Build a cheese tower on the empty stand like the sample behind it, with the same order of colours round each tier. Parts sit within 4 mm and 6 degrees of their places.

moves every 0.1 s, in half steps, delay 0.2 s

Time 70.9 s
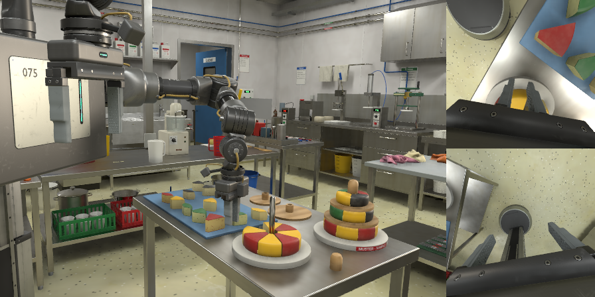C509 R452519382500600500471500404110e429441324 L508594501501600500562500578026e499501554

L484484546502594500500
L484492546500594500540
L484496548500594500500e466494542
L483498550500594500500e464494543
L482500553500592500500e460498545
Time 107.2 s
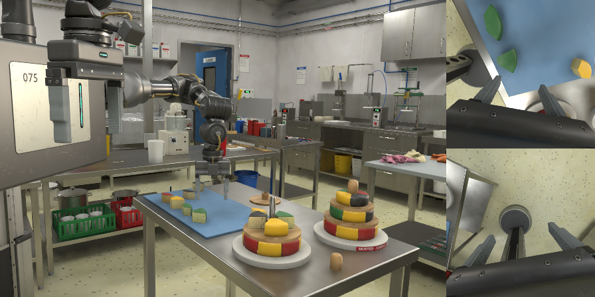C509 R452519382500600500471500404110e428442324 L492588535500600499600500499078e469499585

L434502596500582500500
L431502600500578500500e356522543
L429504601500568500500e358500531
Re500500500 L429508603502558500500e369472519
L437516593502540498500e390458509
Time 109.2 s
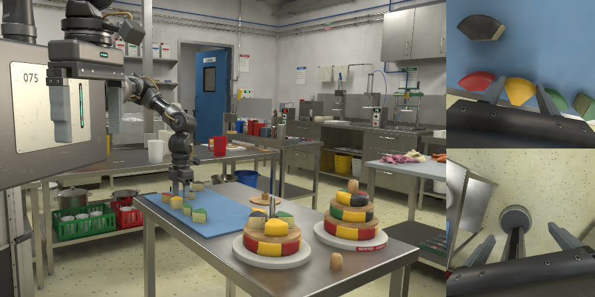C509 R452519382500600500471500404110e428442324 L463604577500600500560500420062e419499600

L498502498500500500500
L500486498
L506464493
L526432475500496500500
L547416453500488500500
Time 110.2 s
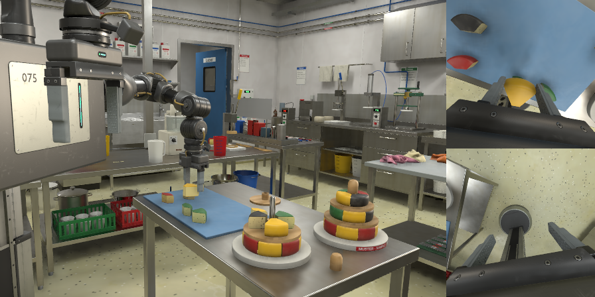C509 R452519382500600500471500404110e428442324 L478588562500600500573500432061e432497599

L601500403500444500500
L601498401500444500500e629520432
L599492403500446500500e621498424
L600480405500448498500e614472418
L598472405500452500500e603452410
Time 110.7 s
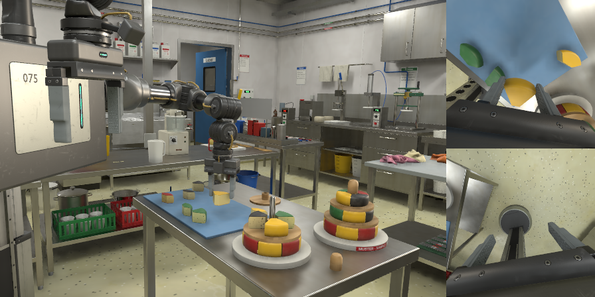C509 R452519382500600500471500404110e428442324 L504588539499600500595501470061e466506587

L596468406500460498500e594438404
L592468407500468498500e586434396
L579474417500480498500e568442404
L563480428500490500500e553456415
L538496449e533474440
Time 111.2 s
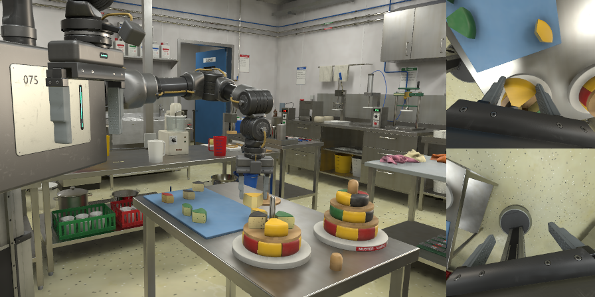C509 R452518382500600500471500404110e428443324 L528581517500600500600500504061e491495564

L519500467e518482465
L507504485
hold
L498500500
hold
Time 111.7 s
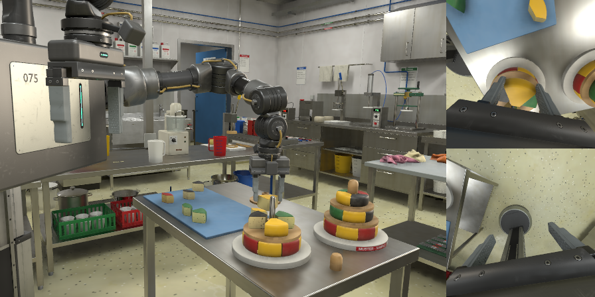C509 R452519382500600500471500404110e428442324 L535580507500600500600500507061e500488550

hold
L498518498
L499536496
L499548494
L502544492
L501534494
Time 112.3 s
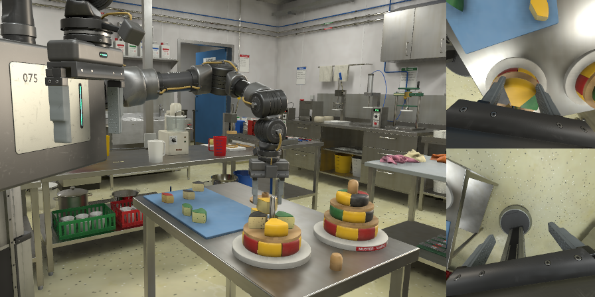C509 R452519382500600500471500404110e428442324 L535584507500600500600500507061e500490550

L501522496498500500514
L500510500
hold
hold
L502500502
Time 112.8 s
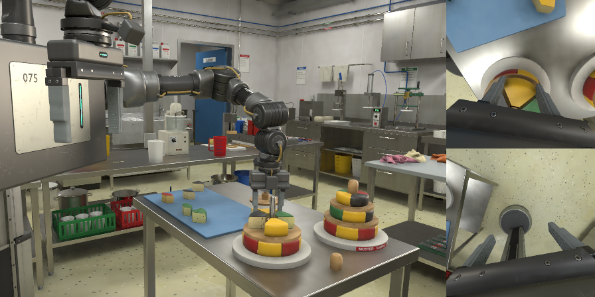C509 R452519382500600500471500404110e428442324 L535590506500600500600500507065e502494548

L498498520
L496496538500500498460
L497496534500500500460
L499498516500500500460
L500500502500500500470
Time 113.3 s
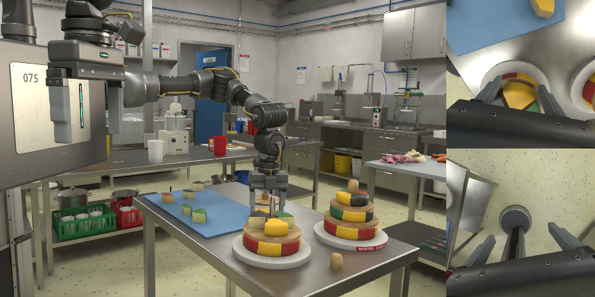C509 R452519382500600500471500404110e428442324 L535591509500600500600500507070e500494551

hold
L500500498
L498500498
L500500490
L500500480
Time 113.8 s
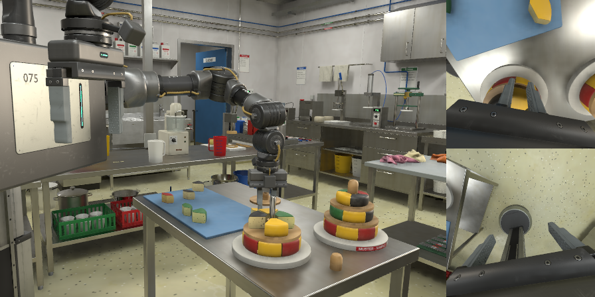C509 R452519382500600500471500404110e428442324 L535591511500600500600500507026e499494553

L501500476
L502500480
hold
hold
hold
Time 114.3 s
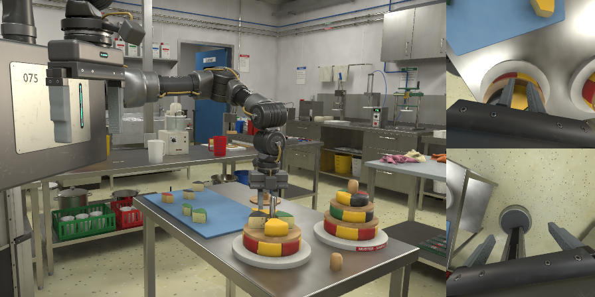C509 R452519382500600500471500404110e428442324 L535591507500600500600500507026e501495550

hold
hold
L497490516
L490484537500502500500
L478486575500508500500e465486558
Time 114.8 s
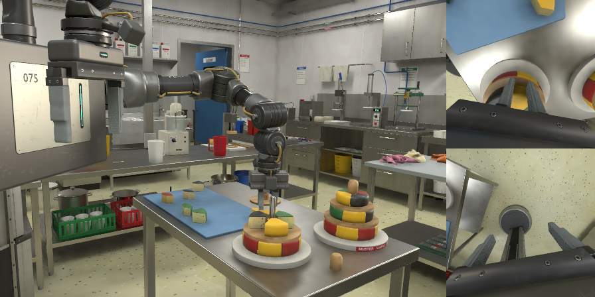C509 R452519382500600500471500404110e428442324 L535591507500600500600500507026e501495550

L463498605500518500500
L455504623500526500500
L450510626500532500500
L450508626500538500500
L448508626502542500540
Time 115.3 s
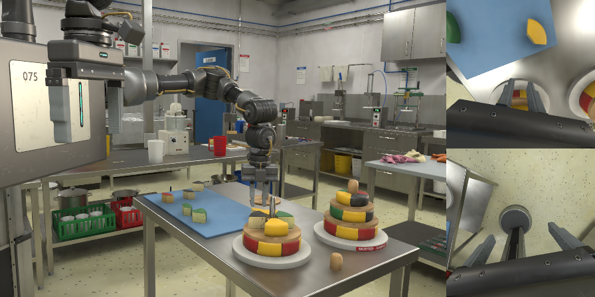C509 R452519382500600500471500404110e428442324 L529589525500600500600500497026e491493565

L450506626502544500540
L451506624500546500540
L450504626500548500540
L448502626500550500528
L449500624502550500500
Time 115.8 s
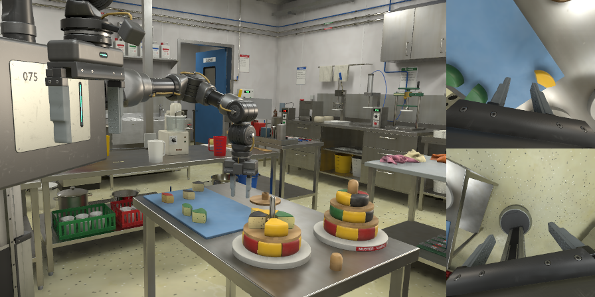C509 R452519382500600500471500404110e428442324 L516591556500600500593500463049e469497585

L447498624502550500500
L447496624502548500500
L445492623500546500500
L445490623500544500500e432502520
L443488625502540500500e445480517
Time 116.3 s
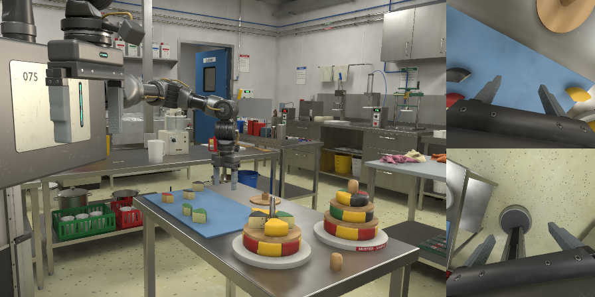C509 R452519382500600500471500404110e428442324 L503591586500600500570500429077e447504595

L443486625502536500500e459464510
Re500502500 L443488623502532498500e472462506
L445494621502524498500e483470503
L449506616502514500500
L459522596
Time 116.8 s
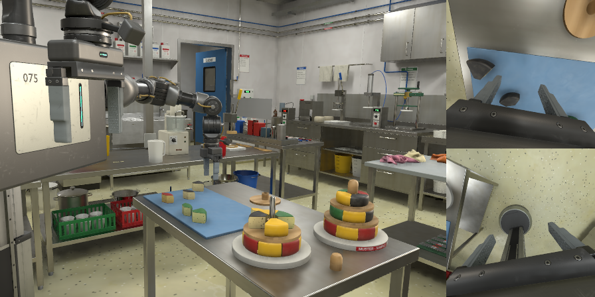C509 R452518382500600500471500404110e428442324 L489588616500600499544499410077e434500599

L469536567500502500500
L484538535
L493530513
L500518500
hold
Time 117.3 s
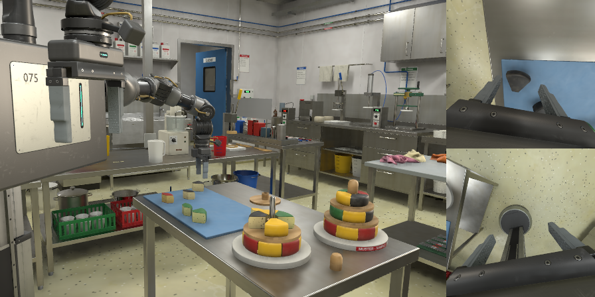C509 R452519382500600500471500404110e428442324 L479594637500600499538499407077e437500598

hold
hold
L500520500
L500538498
L498548498
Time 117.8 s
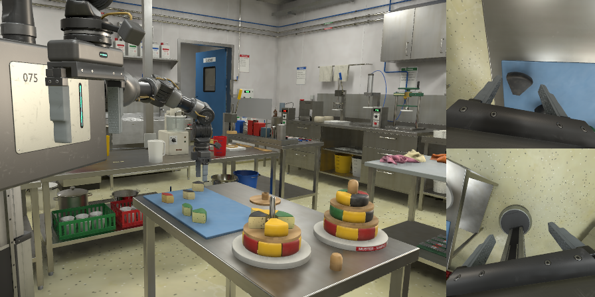C509 R452519382500600500471500404110e428442324 L479596637500600500538500407077e438500598

L500540498500500500481
L498524500
L500508500
hold
hold
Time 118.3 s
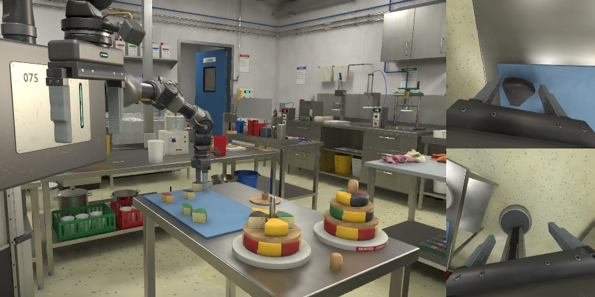C509 R452519382500600500471500404110e428442324 L479605636500600499538500407075e442503597

hold
L500496498
L503480495
L508460483
L523444450500502500500
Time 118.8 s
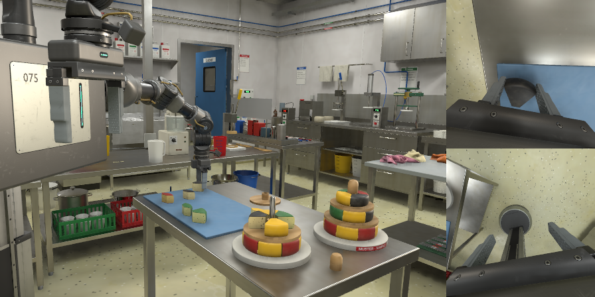C509 R452519382500600500471500404110e428442324 L479605636500600500538500407060e442503597

L541440415500506500500
L555446387500512500500
L561458376500516500500
L565468371500518500500
L567474369500520500500
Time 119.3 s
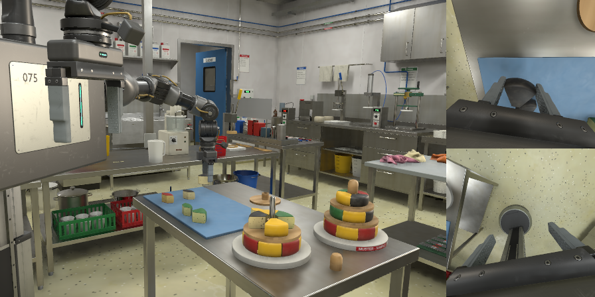C509 R452519382500600500471500404110e428442324 L488592619500600500533500406060e436499598

L565480369500522502500
L563482370498526502500
L563484370498526500500
L565484371498526500500
L565486371500528500500
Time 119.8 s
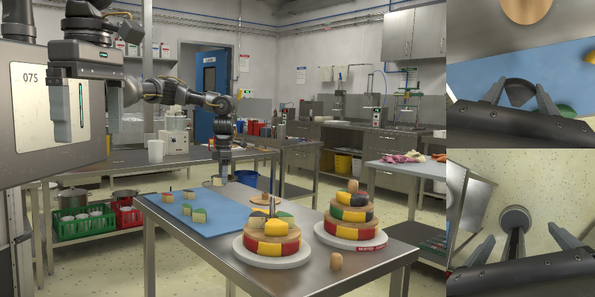C509 R452519382500600500471500404110e428442324 L504587588500600500515500401060e445501596

Re500500502 L565486371500528500500e596506453
L565486371500528500500e598492445
Re500500500 L565482371498528500500e600478436
Re500500502 L561486370498528502500e600470425
Re498500502 L563486370500528500500e598456415
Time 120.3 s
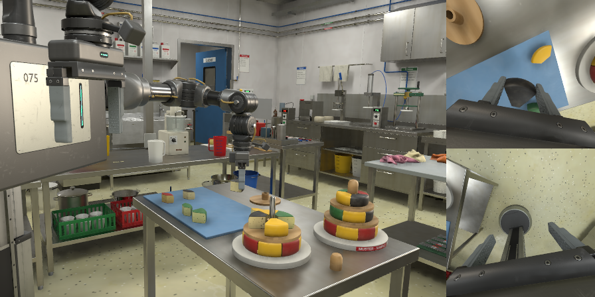C509 R452519382500600500471500404110e428442324 L521583557501600500492500400060e467503586

L565484371500526500500e594442404
L565484371500526500500e588442394
L562484372500522500500e579458390
L561486370500522500500
L559488367500520500500
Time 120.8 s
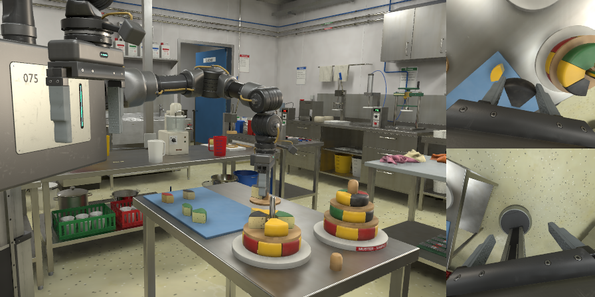C509 R452519382500600500471500404110e428442324 L537580526500600500469500405060e491492565

L559490367498518500500e557480369
L554494371498512500500e547484367
L549494378
L533502395500502498500
L517508420
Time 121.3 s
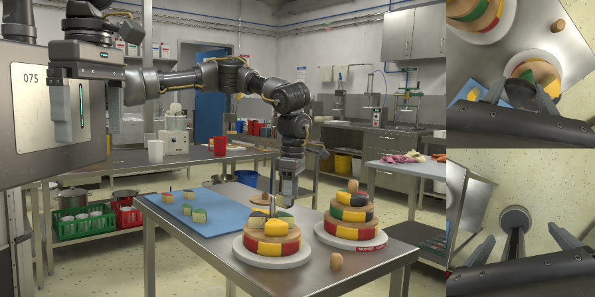C509 R452519382500600500471500404110e428442324 L551578494499600500456500410060e507487534

L499514457
L487514485
L485510501
L493502503
hold
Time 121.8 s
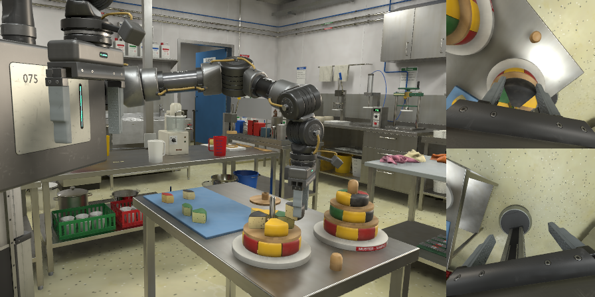C509 R452519382500600500471500404110e428442324 L553580480500600500456500410060e511489518

hold
L498518500
L495536503
L492548507
L493546505
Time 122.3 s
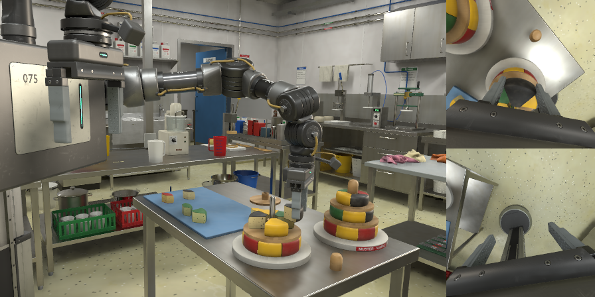C509 R452519382500600500471500404110e428442324 L553582480501600500456500410060e510490519

L495534503
L496522501500500500515
L498508500
L498504500
hold
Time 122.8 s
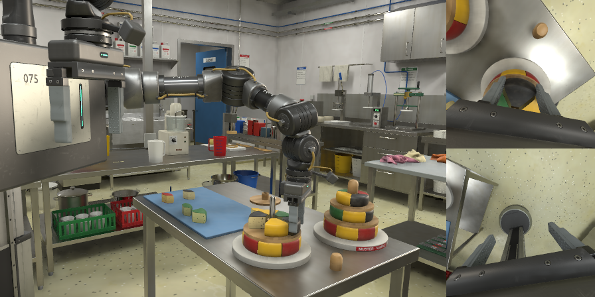C509 R452519382500600500471500404110e428442324 L552591481500600500456500410068e511496520

L502500498
L519498490
L532498482
L530498484
hold
hold
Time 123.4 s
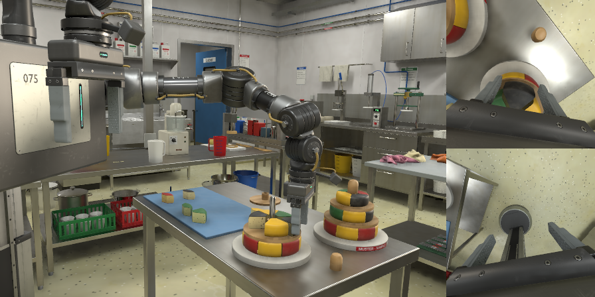C509 R452519382500600500471500404110e428442324 L555591480500600500456500410075e512497516

L500498502500500500460
L500498502500500500460
L500500500500500500460
L500500498500500500460
L500500498500500500467
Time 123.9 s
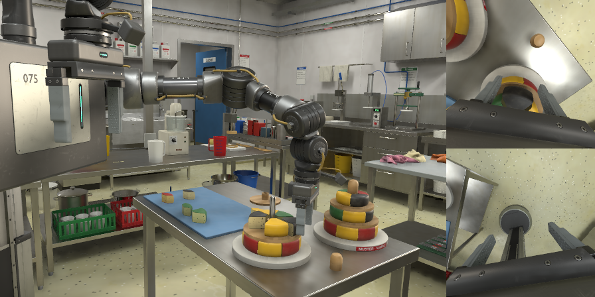C509 R452519382500600500471500404110e428442324 L557591479500600500456500410073e512497513

hold
hold
hold
hold
hold
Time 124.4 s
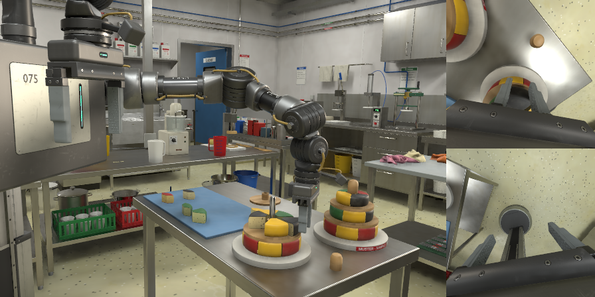C509 R452519382500600500471500404110e428442324 L557591479500600500456500410029e512497513

L498500502
L489500506
L481498510
L479498512
L482500508
hold
